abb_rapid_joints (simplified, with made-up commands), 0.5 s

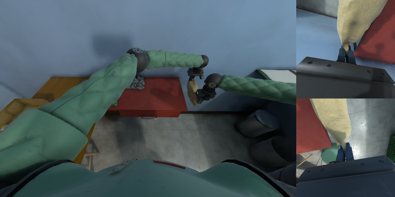R joints 77 74 -99 126 74 -76 55, 570 -391 833, 0 -1 -100, -1 -100 1, 4. L joints 84 -16 -105 54 81 -71 -107, 826 -393 832, 21 -1 -98, 1 100 0, 5. Torso joints 681. Base. Head 0 52. Camera 138 -9 1433, 61 0 -79, 0 -100 -1
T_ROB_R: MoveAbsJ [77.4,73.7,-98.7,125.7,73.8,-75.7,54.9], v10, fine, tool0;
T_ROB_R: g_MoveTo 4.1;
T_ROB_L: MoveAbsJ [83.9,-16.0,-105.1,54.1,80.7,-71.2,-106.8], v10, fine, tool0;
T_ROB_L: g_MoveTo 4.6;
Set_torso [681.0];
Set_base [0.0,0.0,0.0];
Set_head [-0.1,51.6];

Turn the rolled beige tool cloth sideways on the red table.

T_ROB_R: MoveAbsJ [74.7,71.8,-99.4,124.5,71.2,-73.5,56.7], v80, fine, tool0;
T_ROB_R: g_MoveTo 4.5;
T_ROB_L: MoveAbsJ [81.9,-15.2,-105.9,54.4,78.9,-69.8,-106.6], v80, fine, tool0;
T_ROB_L: g_MoveTo 4.8;
Set_head [0.1,51.5];
